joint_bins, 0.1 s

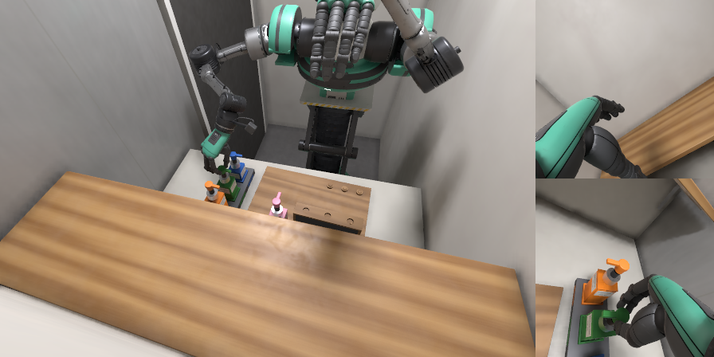R joints 56 71 -54 121 44 -86 76, 481 -317 186, 0 0 -100, 86 -50 0, 17, tips 15 32 124, 23 63 125, 6 64 125, -10 40 59, -21 39 54. L joints 107 4 -45 74 27 -98 41, 583 2 624, 50 0 -87, -87 0 -50, 96, tips 15 12 123, 21 -106 124, 4 -106 125, -13 -107 122, -28 -104 102. Torso joints 295. Base. Camera 980 46 855, -57 -23 -78, -28 96 -8

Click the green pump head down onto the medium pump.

128 130 129 128 130 132 123 4 128 128 128 128 128 128 128 128 128 128 128 128 128 128 128 128 128 128 128 128 128 128 255 128 128 128 128 128 128 128 128 128 128 128 128 128 128 128 128 128 128 128
